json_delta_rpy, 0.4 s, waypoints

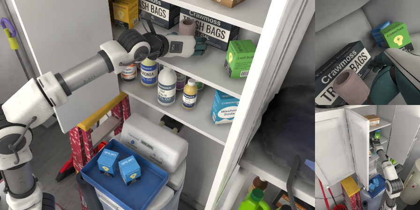R 881 -313 1486, 86 27 -44, 30 -96 0, 96, tips 15 -10 123, 21 103 125, 4 104 125, -13 103 122. Camera 168 -639 1991, 59 36 -73, 53 -85 1

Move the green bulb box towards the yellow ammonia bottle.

{"arm": {"position": {"x": -90.6, "y": -103.8, "z": 22.4}, "rotation": {"roll": 0.3, "pitch": 4.5, "yaw": -1.7}, "thumb": {"thumb_x": 0.0, "thumb_y": -0.7, "thumb_z": -0.2}, "index": {"index_x": -0.1, "index_y": 0.4, "index_z": -0.1}, "middle": {"middle_x": -0.1, "middle_y": 0.5, "middle_z": -0.1}, "ring": {"ring_x": 0.0, "ring_y": 2.0, "ring_z": -0.6}}}
